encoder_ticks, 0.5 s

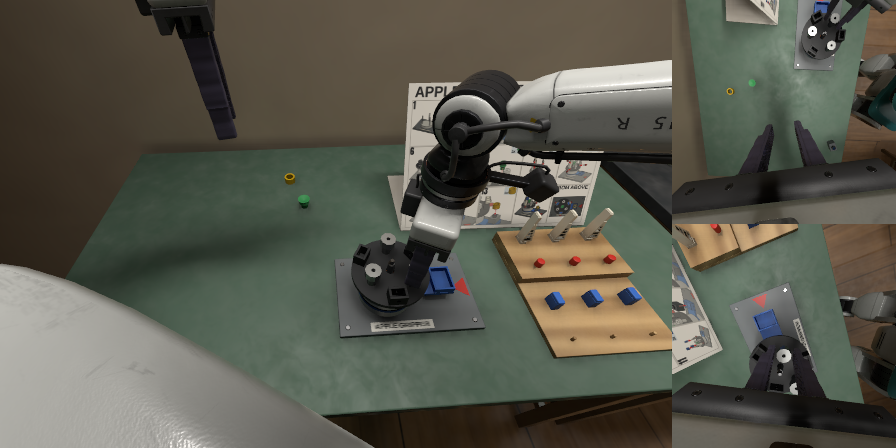R joints 112 3 -114 90 -67 69 166, 420 31 118, 0 0 -100, -100 -3 0, 33. L joints 122 63 -93 104 -69 111 -5, 399 329 307, 0 0 -100, -75 -66 0, 39. Torso joints 396. Base. Camera 140 35 512, 59 29 -76, 44 -90 0
3317,2086,750,3074,1286,2834,3937,33,3435,2765,986,3226,1258,3307,1991,39,396,0,0,2048

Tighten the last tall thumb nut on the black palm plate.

3288,2099,787,3075,1249,2865,3609,33,3436,2765,986,3226,1258,3307,1991,39,396,0,0,2048
